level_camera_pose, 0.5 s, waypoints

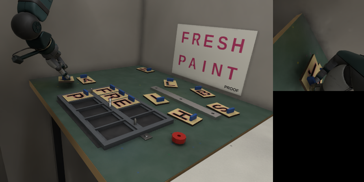R -254 233 729, 50 85 15, -30 0 95, 0, tips 15 39 124, 16 56 126, 7 45 63. Base. Camera 285, 2 36 93, 100 -5 0
R436558432550585515470500595000t500500500i500500500m500500500 B500500500

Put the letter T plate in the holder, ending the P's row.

R445551428518598488519508598000t501511496i501490496
